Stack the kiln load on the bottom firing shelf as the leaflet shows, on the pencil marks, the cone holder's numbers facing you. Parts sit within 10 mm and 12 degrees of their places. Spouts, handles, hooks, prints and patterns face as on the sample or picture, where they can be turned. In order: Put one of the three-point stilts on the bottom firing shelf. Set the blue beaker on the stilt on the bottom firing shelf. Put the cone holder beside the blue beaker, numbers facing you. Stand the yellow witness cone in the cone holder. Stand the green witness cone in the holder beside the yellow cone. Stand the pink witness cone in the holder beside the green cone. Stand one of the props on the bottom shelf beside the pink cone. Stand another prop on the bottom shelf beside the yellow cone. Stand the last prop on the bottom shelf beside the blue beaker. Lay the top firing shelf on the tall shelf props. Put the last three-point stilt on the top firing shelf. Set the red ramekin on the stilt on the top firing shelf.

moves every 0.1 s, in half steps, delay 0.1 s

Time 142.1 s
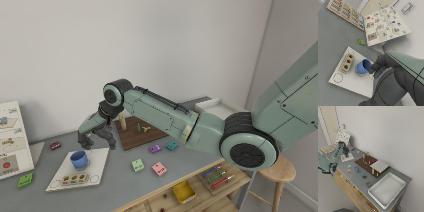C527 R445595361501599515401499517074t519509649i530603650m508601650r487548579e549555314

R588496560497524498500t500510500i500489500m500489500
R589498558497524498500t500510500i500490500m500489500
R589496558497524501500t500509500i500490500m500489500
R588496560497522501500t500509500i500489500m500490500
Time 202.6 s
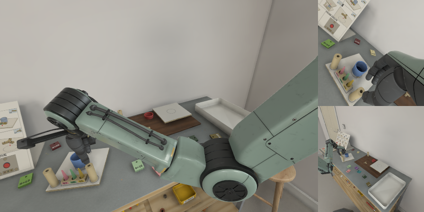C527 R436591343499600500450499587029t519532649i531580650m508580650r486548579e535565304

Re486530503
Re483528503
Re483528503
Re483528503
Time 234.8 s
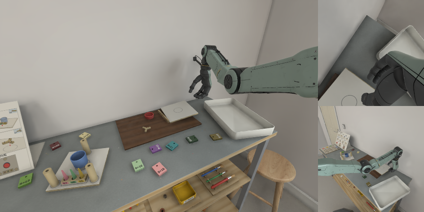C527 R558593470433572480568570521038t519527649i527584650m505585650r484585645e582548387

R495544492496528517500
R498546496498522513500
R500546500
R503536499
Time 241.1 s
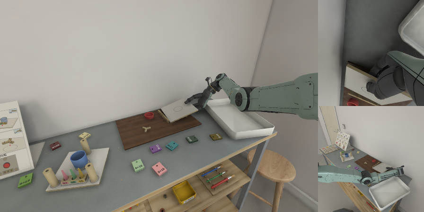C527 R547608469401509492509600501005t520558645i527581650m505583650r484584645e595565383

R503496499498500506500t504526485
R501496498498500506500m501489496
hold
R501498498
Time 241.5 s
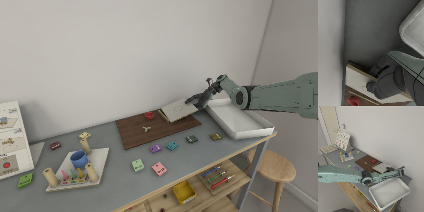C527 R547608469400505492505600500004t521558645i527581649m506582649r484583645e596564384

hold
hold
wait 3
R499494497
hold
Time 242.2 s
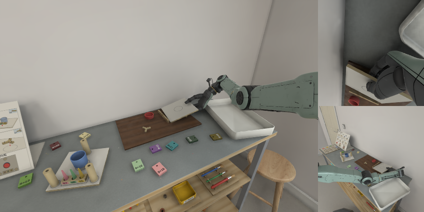C527 R547608469400505492505600500004t521558645i527581649m506582649r484583645e596564384

R499496497
hold
hold
R499488497
R499480497
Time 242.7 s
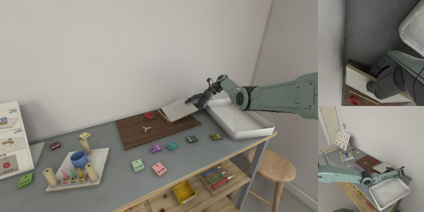C527 R547608469400505492505600500004t521558645i527581649m506582649r484583645e596565384

R500476500
R501474498499500504500
R501468498
R498468499498500506500
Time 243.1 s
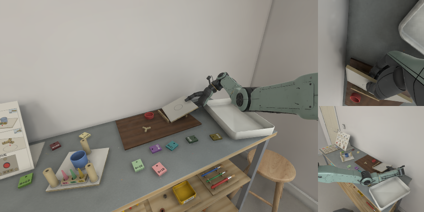C527 R547604469400504492504600501006t520557646i527580649m506582649r484583645e596566383

R497468498498500513500
R493472496497500519500t505529483i499481494m500490497
R488476492497500527500
R482478491497500534500
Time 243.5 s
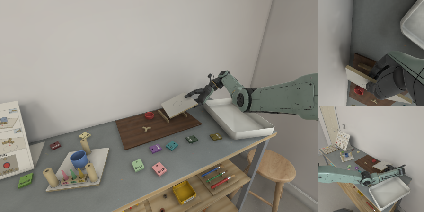C527 R546597469400497492497600500006t520556646i527580649m506582649r484583645e597566383

R477480485495500537500
R473478483497500538500
R472482481498500537500
R473484483496500531500
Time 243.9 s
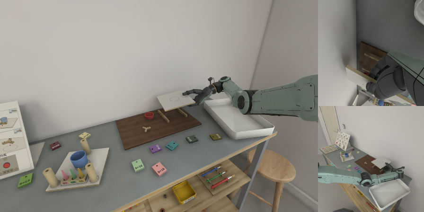C527 R542592466404472493472596498006t520556646i527580649m505582649r484582645e597568381

R483488489497500519500
R496494495499500509500
hold
hold
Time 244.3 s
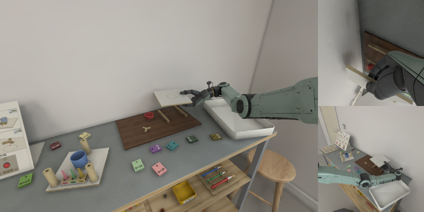C527 R538590464409459493459591497006t520556646i527580649m505582649r484582645e596571380

R498496499498500503500
R498496499
R495494492
R489492481498502503500
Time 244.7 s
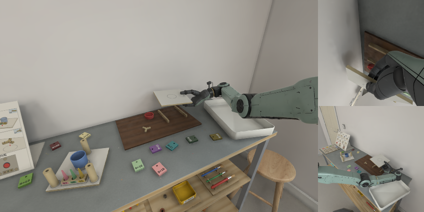C527 R538590464409458493458591497006t520556646i527580649m505582649r484582645e596571380

R481492471497504501500
R478492464497506501500
R474490459497506501500
R471488457496506499500
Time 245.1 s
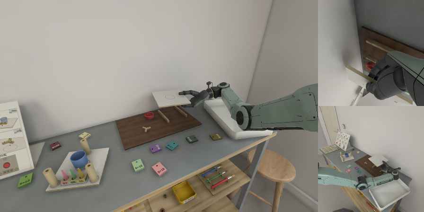C527 R535589459408460497460592497006t520556646i527580649m505582649r484582645e594582371

R468486453496506499500
R466486447498508499500
R462486442498508499500
R457486438497510498500
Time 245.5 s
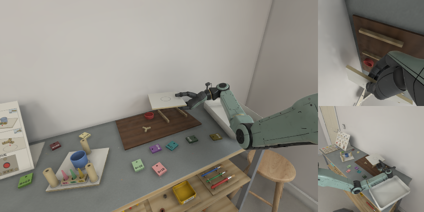C527 R528587449407463503463593498006t520556646i527580649m505582649r484582645e590595359

R451486432497510498500
R447488432497508501500
R446488433
R444490435499500502500
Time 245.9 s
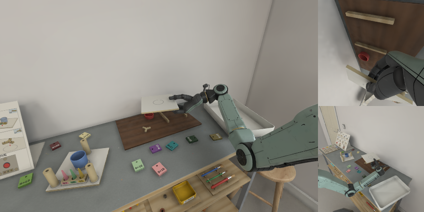C527 R517585435406467511467594498006t520556646i527580649m505582649r484582645e585605344

R442492438
R441494440499498504500
R439494439
R438496441
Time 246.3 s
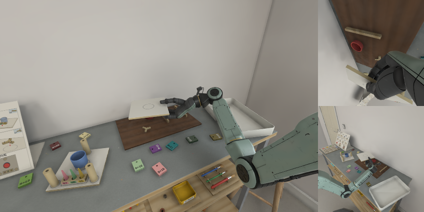C527 R504584421406468512467595498006t520556646i527580649m505582649r484582645e581610334

R437498442
R436498444
R435498446
R434500447
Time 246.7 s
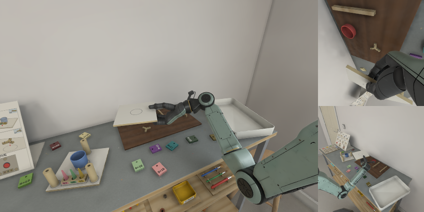C527 R490584408406467511467594498006t520556646i527580649m505582649r484582645e578612325

R434500447
R435500446
R437500447
R435500446
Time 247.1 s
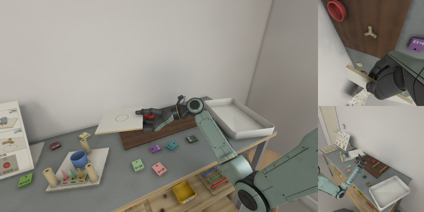C527 R475584397406467511467594499006t520556646i527580649m505582649r484582645e575614319

R434498447t505530482
R434500447
R434500447
R436502449
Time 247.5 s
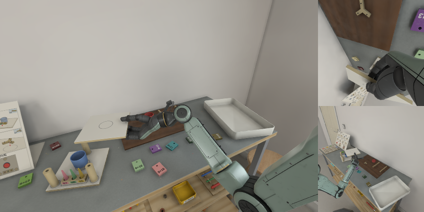C527 R460585385406467511467594499006t520556646i527580649m505582649r484582645e572614315

R436502449
R437502450
R439504451
R446508458
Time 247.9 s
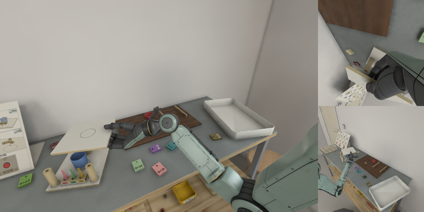C527 R445586373406467511467594499006t520556646i527580649m505582649r484582645e567614313

R456512464
R474518478m500491498
R488524490
R497516498
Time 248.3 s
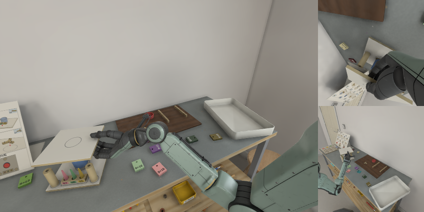C527 R436590365406467511467594499006t520556646i527580649m505582649r484582645e564614311

hold
R502496501
hold
hold
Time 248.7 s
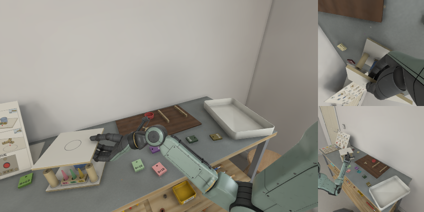C527 R435593365406467511467594498006t520556646i527580649m505583649r484582645e565614310

hold
hold
R502498501
hold
hold
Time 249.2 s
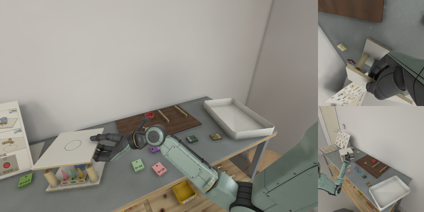C527 R435593365406467511467594498006t520556646i527580649m505582649r484582645e565614310

hold
R501510498499500504500
R499524497
R499532497499498504500
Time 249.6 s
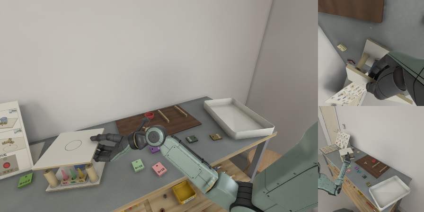C527 R435594365406467511467594499006t520556646i527580649m505582649r484582645e565614310

R501526498
R503518499
R501508498
R500502500
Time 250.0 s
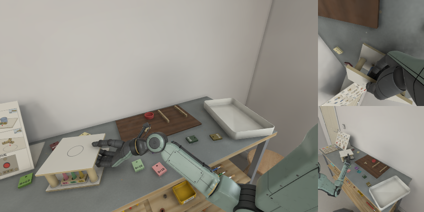C527 R435600365406466510466594498006t520556646i527580649m505582649r484582645e567614309

hold
hold
hold
Rt497482503i500499500m500499500r500499500
Rt498479502r500499500
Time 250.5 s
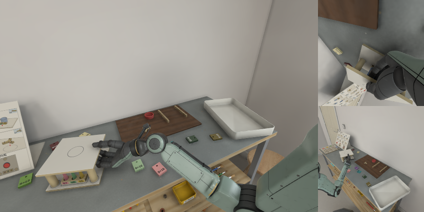C527 R435601365406466510466594498006t520556646i527580649m505582649r484582645e567615309

Rt499478502m500501500r500501500
R501502498501500498500t498477501i500500499r500501500
Rt498486501i500499500
Rt498495501m500499500
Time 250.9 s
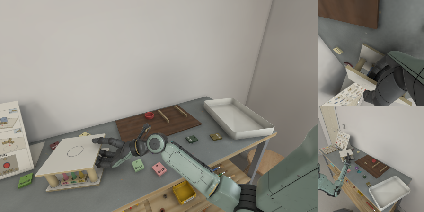C527 R435601365406466510466594499031t518532648i527581649m505583649r484582645e567615309

hold
Rt500503500
Rt500502500
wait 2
R502500501499500497500
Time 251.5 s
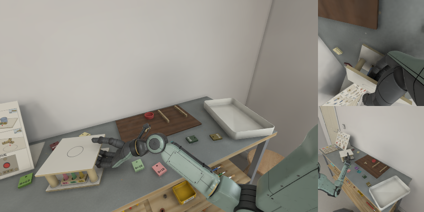C527 R435601365406466510466594499035t517528649i527582649m505583650r484583645e567615309

R502502501499500494500
R502504501498500492500
R503504499499500487500
R509500501499498483500
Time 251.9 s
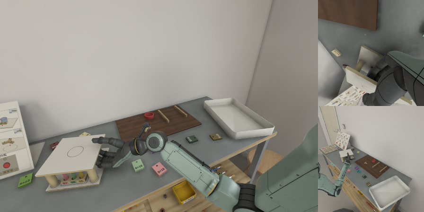C527 R435602365405471510471596498034t517528649i527580649m505582650r484582645e566614309

R519494503499498476500
R530492505498498470500
R539490506496498469500
R543480507496498466500
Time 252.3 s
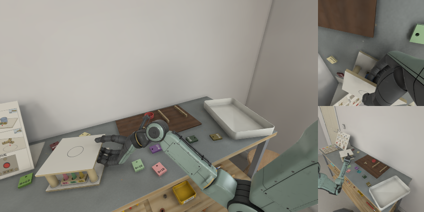C527 R441602366401490509490599497034t517528649i527580649m505582649r484582645e564613312

R543472507497498465500
R536458507497500467500
R528446504496500469500
R519438503498498477500
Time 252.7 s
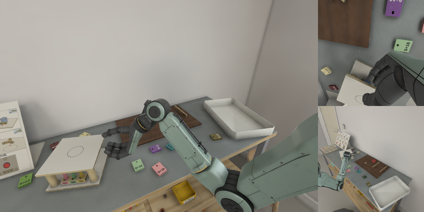C527 R450595367402516509515599494034t517528649i527580649m505582649r484582645e557610318

R511442502500498486500
R506464499
hold
R498498499
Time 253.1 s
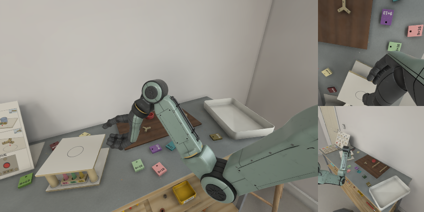C527 R452586367403525508524597494034t517528649i527580649m505582649r484582645e547604325

hold
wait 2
R500502500
hold
R498502499
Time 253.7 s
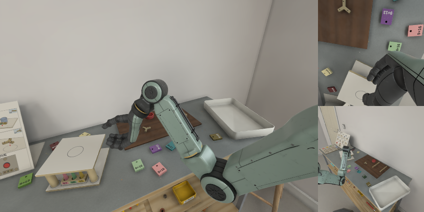C527 R452586367403525508524597494034t517528649i527580649m505582649r484582645e547604325

hold
R500500500
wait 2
R500500500
Re506492494
R500502500e513484492
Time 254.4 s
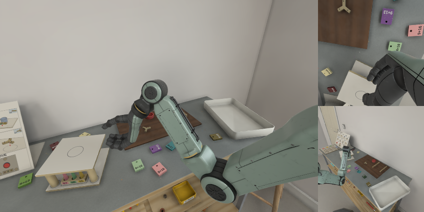C527 R452586367403524508524597494034t517528649i527580649m505582649r484582645e547604325

Re517480489
Re518478488
Re519474486
Re519472486
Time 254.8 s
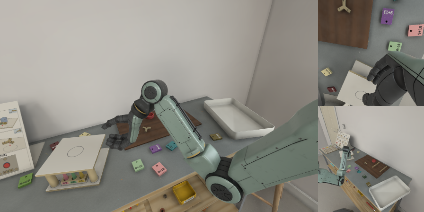C527 R452586367403525508524597494034t517528649i527580649m505582649r484582645e550600322

Re519472486
Re518472488
Re515474488
R500498500e513476492
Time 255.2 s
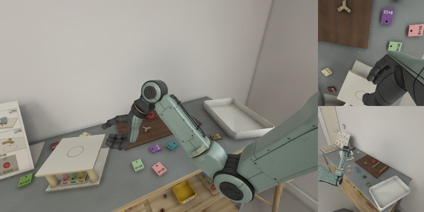C527 R452586367403525507524597494034t517528649i527580649m505582649r484582645e554594319

Re509480494
Re508486495
hold
hold
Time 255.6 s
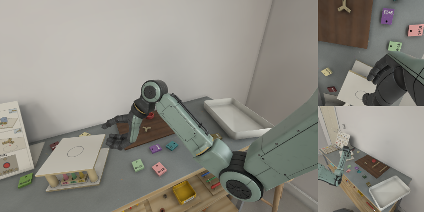C527 R452586367403525508524597494034t517528649i527580649m505582649r484582645e557589318

hold
hold
Rt500499500i500502500
Rt500492501i499511502m500492495r500496498
Rt501479502i497526503m501476477r501480487
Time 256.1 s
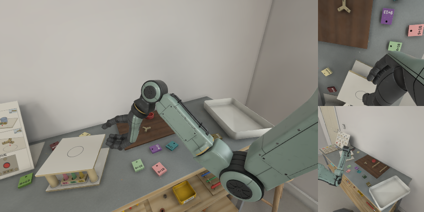C527 R452586367403525508524597494034t517528649i527580649m505582649r484582645e557589318

Rt502472501i494533501m502472457r502468465
Rt503472499i494529498m503483455r502472445
Rt502482498m501495467r502487457
Rt501487497i499510497r500501477
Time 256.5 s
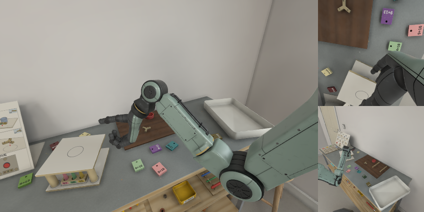C527 R452586367403525508524597494065t519500650i521615651m507553607r486549607e557589318

Rm500499493r500501491
Ri500503499r500500494
hold
hold
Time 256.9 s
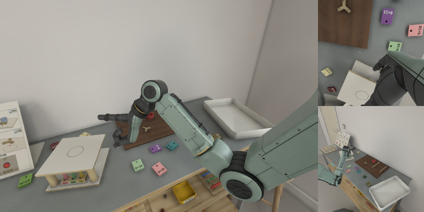C527 R452586367403525508524597494082t519487647i520625648m508552590r486548581e557589318

hold
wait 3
R500526500t500506502i499494502
R501554503499500497500t500510502i499490502
R498564513495494485500t500512501i500488501
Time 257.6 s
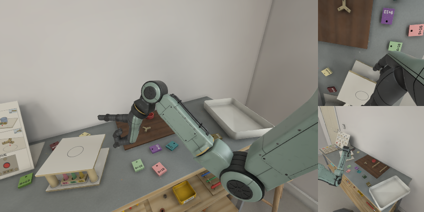C527 R452588367403525508524597494081t519488648i520624649m508552590r486548580e558590317

R496562528494490472500t500512500i500489500
R491548551495488468500t500509499i500491499
R487532568496488466500t500509500i500490500
R485514574499488466500t500508499i500490494
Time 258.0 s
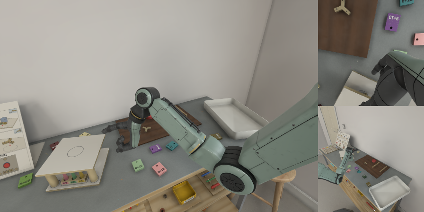C527 R451602373409540500540591493058t520503649i519608650m508552590r486548580e552586323

R486502572500486467500t500509494i501490489
R487496568501488469500t501511486i502491484
R486494565501490472500t501510483i502491486
R491494561503490473500t502508486i501496492
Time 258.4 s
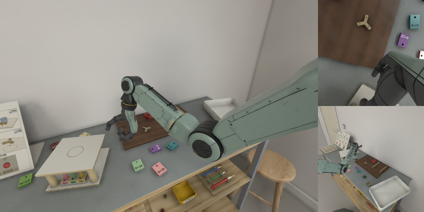C527 R448605389421561491562579497037t520516642i521593638m508552590r486548580e537571338

R496492557505492474500i501497497
R498494554504492476500
R505494551504492476500t500508498i501492498m500500497r500501498
R516494549505492477500t499500500i500499500m500501500r500501500
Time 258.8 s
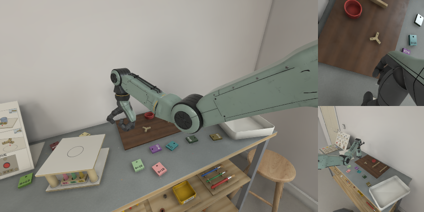C527 R447604402436575486576565504027t522524629i522588630m508552590r486548580e525554349

R523492549506490476500t500498501m500500501r500500501
R535492545507488474500t500498501
R549490539510488470500
R561494528511486469500
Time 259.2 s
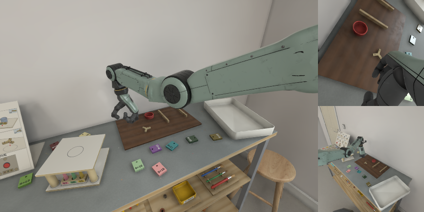C527 R453603413452586485586550513025t522525629i522586630m508552590r487548580e519538356

R566492517512486470500
R569498507514486468500
R569502504514486468500
R567510503515484469500
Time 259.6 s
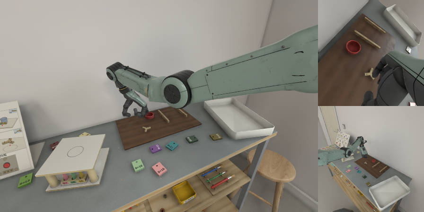C527 R469602417475596489593527526024t522526629i522587630m508552590r486548580e520541355

R565520502515484469500
R546536499513488477500
R522548500510492485500
R507538497505496492500
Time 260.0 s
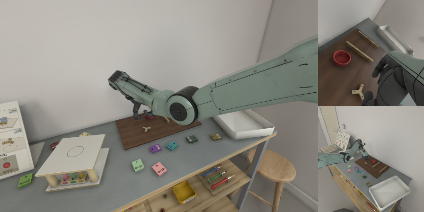C527 R483606419496600497592505538024t522526629i522587630m508552590r486548580e524552349

R501516498502498497500
hold
hold
R501518498
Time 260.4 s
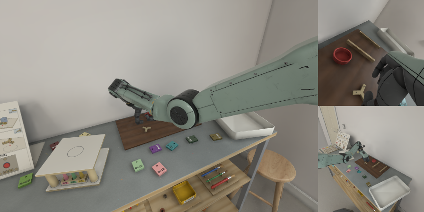C527 R484611419500600499591500541024t522526629i522587630m508552590r486548580e524553348

R501540498
R500548500
R500544500
R500534500
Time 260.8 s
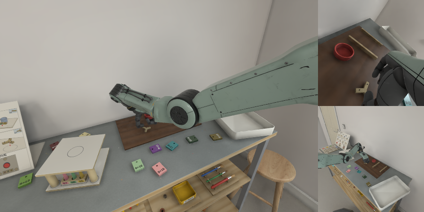C527 R484618419500600499591500541024t522526629i522587630m508552590r486548580e523553348

R500522500
R500510500
hold
hold
